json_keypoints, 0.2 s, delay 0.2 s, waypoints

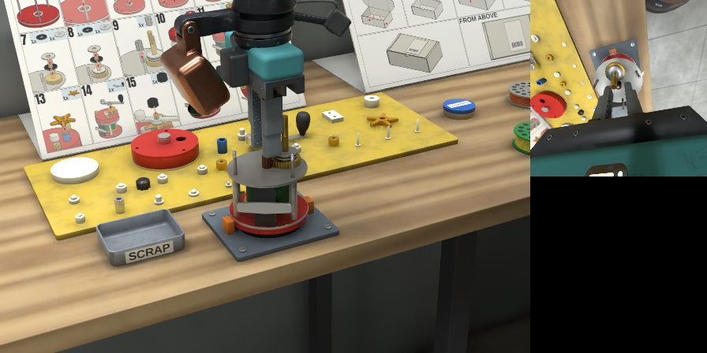R 584 302 114, 0 0 -100, -95 33 0, 22. Base. Camera -62 898 515, 66 -60 -45, -69 -73 -3
{"arm": {"points": [584.4, 301.3, 233.8, 603.9, 294.7, 113.7, 564.5, 308.3, 113.8]}, "base": [0.0, 0.0, 0.000]}

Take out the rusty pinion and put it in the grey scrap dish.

{"arm": {"points": [585.2, 300.9, 221.3, 604.2, 293.9, 101.2, 564.7, 307.2, 101.4]}, "base": [0.6, 0.6, -0.001]}
